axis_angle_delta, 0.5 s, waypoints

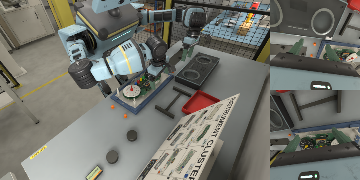R 542 -109 107, 0 22 -98, 1 -98 -22, 110. L 552 157 107, 0 -19 -98, 1 -98 19, 76. Base. Camera 847 -611 596, -51 51 -69, 75 65 -6

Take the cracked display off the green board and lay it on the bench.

right position: -5.0 -12.2 -2.8; rotation: -1.00 0.03 -0.07 5.6
left position: -4.5 -13.4 -0.9; rotation: 1.00 0.05 0.00 6.5
base: 0.0 0.0 0.0
